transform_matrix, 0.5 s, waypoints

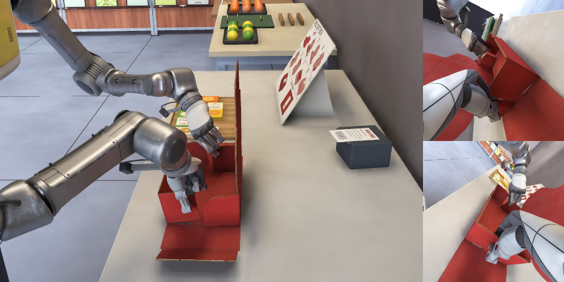R 549 -128 51, 18 -2 -98, 13 99 0, 0, tips 19 43 121, 20 56 123, 7 47 69, -11 45 61. L 602 119 53, 58 -6 -82, -7 99 -12, 0, tips 19 -44 122, 19 -57 123, 7 -48 68, -11 -47 60. Base. Camera 653 -1010 627, -6 90 -43, 100 5 -3
right matrix: -0.975 0.127 0.182 0.549 0.125 0.992 -0.023 -0.128 -0.183 0.001 -0.983 0.051; gripper: 0.000; thumb: 0.019 0.043 0.121; index: 0.020 0.056 0.123; middle: 0.007 0.047 0.069; ring: -0.011 0.045 0.061
left matrix: -0.815 -0.072 0.576 0.602 -0.131 0.990 -0.061 0.119 -0.565 -0.125 -0.815 0.053; gripper: 0.000; thumb: 0.019 -0.044 0.122; index: 0.019 -0.057 0.123; middle: 0.007 -0.048 0.068; ring: -0.011 -0.047 0.060
base: 0.000 0.000 0.000

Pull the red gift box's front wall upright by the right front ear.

right matrix: -0.981 0.125 0.150 0.551 0.124 0.992 -0.018 -0.128 -0.151 0.001 -0.989 0.039; gripper: 0.001; thumb: 0.022 0.070 0.107; index: 0.025 0.032 0.105; middle: 0.007 0.048 0.068; ring: -0.011 0.047 0.060
left matrix: -0.819 -0.074 0.569 0.602 -0.130 0.990 -0.058 0.121 -0.559 -0.121 -0.820 0.048; thumb: 0.022 -0.071 0.107; index: 0.025 -0.032 0.105
